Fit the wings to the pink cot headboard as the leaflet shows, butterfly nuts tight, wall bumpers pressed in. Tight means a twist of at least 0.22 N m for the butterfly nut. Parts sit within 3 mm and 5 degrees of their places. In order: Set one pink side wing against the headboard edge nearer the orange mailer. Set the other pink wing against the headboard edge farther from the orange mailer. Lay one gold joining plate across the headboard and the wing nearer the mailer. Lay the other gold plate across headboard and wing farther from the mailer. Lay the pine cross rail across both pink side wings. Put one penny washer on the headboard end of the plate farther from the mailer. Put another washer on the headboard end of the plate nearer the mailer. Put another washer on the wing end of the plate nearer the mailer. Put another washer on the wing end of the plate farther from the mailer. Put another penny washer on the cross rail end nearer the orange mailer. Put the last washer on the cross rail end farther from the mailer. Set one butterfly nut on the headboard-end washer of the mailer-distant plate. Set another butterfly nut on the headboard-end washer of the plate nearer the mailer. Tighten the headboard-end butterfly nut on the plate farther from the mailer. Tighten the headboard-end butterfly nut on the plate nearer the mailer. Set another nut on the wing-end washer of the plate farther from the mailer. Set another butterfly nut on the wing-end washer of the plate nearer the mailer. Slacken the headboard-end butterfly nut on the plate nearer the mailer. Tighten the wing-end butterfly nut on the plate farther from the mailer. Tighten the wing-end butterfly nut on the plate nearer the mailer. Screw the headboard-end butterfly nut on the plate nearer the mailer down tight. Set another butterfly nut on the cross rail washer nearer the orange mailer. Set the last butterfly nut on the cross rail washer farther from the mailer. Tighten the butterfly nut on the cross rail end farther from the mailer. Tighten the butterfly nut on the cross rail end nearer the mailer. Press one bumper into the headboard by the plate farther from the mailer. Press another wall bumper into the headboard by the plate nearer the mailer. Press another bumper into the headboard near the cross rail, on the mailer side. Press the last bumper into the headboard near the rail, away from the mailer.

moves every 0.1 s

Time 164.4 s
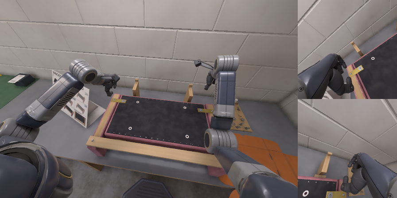C549 R586608374500600501549499587018t517524606i517570608m506544574r490540566l478539560e569606290 L452608363500600500484500401018t517476606i517430608m506456574r490460566l479460559e392586288

B501497499
B504488494
B509475488
B514463483
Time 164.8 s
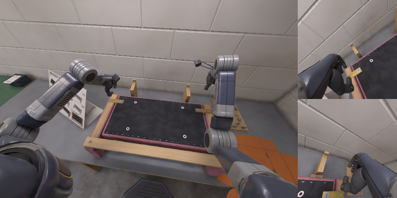C548 R587607374501600501549499587018t517524606i517570608m506544574r490540566l478539560e574606291 L453608363501600500484500401018t517476606i517430608m506456574r490460566l479460559e397586290

B517453478
B518447475
B519444474
B519445474
